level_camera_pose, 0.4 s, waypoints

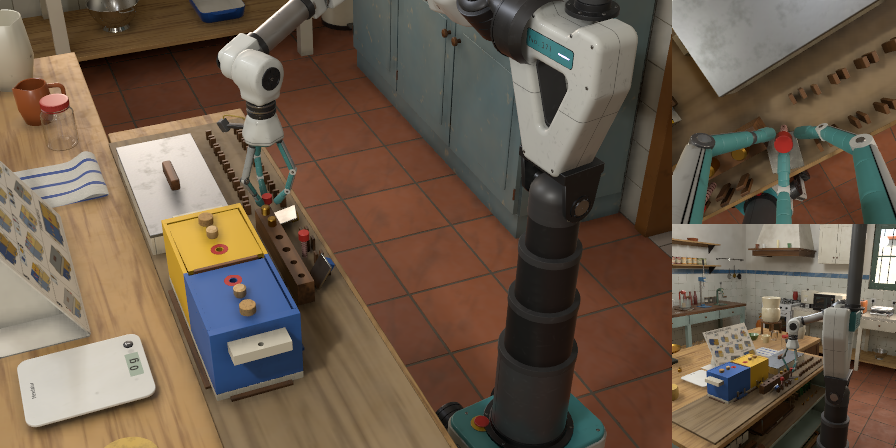R -166 1144 1733, 0 100 -1, 63 1 77, 26, tips 0 -18 200, 18 10 200, -17 10 200. Base. Camera 1212, -1 57 82, 100 2 0
R458786683500600499563501577026t500500500i500500500m500500500 B500500500

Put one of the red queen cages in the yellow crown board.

R458786683500600499563501577004t500504499i496498499m505497499
